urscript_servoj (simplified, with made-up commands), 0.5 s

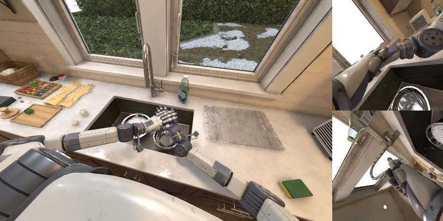R joints 34 9 -79 83 -113 -38 -35, 499 168 1127, 30 36 88, 56 68 -47, 29, tips 56 104 74, 27 143 97, 4 153 102, -18 145 97, -39 121 87. L joints -2 64 -36 125 -12 -9 60, 445 167 1003, 46 -37 -81, -63 51 -59, 29, tips 55 -104 74, 27 -143 97, 4 -152 103, -18 -146 96, -40 -123 85. Torso joints 839. Base. Head 22 48. Camera 123 29 1549, 62 25 -74, 38 -93 0
right: servoj([0.5881, 0.1630, -1.3752, 1.4535, -1.9723, -0.6585, -0.6165])
right: rq_move(178)
right: set_thumb([0.056, 0.104, 0.074])
right: set_index([0.027, 0.143, 0.097])
right: set_middle([0.004, 0.153, 0.102])
right: set_ring([-0.018, 0.145, 0.097])
right: set_little([-0.039, 0.121, 0.087])
left: servoj([-0.0339, 1.1111, -0.6284, 2.1731, -0.2093, -0.1654, 1.0503])
left: rq_move(179)
left: set_thumb([0.055, -0.104, 0.074])
left: set_index([0.027, -0.143, 0.097])
left: set_middle([0.004, -0.152, 0.103])
left: set_ring([-0.018, -0.146, 0.096])
left: set_little([-0.040, -0.123, 0.085])
set_torso([0.839])
set_base([0.000, 0.000, 0.0000])
set_head([0.3854, 0.8389])

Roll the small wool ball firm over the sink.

right: servoj([0.5877, 0.1620, -1.3732, 1.4550, -1.9712, -0.6591, -0.6166])
right: rq_move(176)
right: set_middle([0.004, 0.154, 0.102])
right: set_ring([-0.018, 0.145, 0.098])
right: set_little([-0.040, 0.123, 0.085])
left: servoj([-0.1824, 1.1697, -0.4593, 2.1339, -0.1740, -0.0434, 1.0489])
left: set_index([0.026, -0.143, 0.097])
left: set_middle([0.004, -0.153, 0.103])
left: set_ring([-0.017, -0.144, 0.098])
set_base([0.000, 0.000, 0.0001])
